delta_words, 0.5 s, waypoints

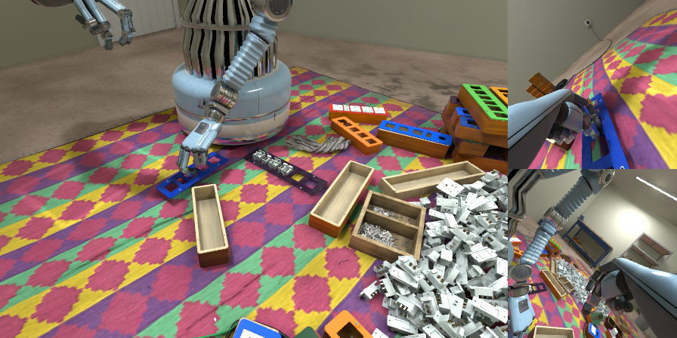R -310 153 682, 29 95 -13, 92 -31 -23, 30, tips 16 66 127, 25 112 127, 6 112 128, -9 62 72, -20 60 63. L -190 541 723, 3 100 5, 56 -5 83, 0, tips 15 -79 126, 26 -94 128, 7 -97 128, -10 -64 58, -22 -63 51. Camera 591, 0 60 80, 100 0 0

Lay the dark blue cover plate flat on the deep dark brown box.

R right 0 close 1t500500500i500500500m500500500r500500500l501500500 L right 2 up 37 near 13 ccw 2 close 1t501494498i499504499m500505498r500500500l501500500
